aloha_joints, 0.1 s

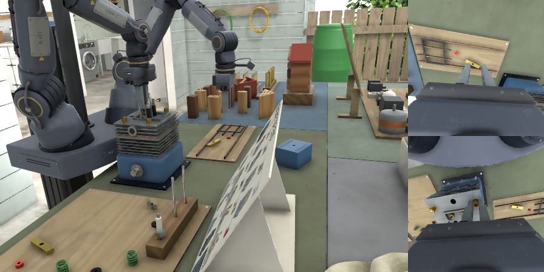R joints -19 26 41 118 -30 63 76, 258 14 206, 0 0 -100, -4 100 0, 13. L joints 12 25 16 104 -32 57 -147, 446 243 154, 0 0 -100, 22 -98 0, 26. Torso joints 524. Base. Camera 926 -806 462, -45 82 -34, 88 47 -5
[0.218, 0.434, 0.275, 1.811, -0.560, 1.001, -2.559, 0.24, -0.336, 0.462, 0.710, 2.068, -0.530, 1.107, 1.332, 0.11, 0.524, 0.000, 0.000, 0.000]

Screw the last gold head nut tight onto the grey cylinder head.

[0.218, 0.434, 0.275, 1.811, -0.560, 1.001, -2.559, 0.24, -0.335, 0.465, 0.707, 2.072, -0.533, 1.099, 1.333, 0.00, 0.524, 0.000, 0.000, 0.000]
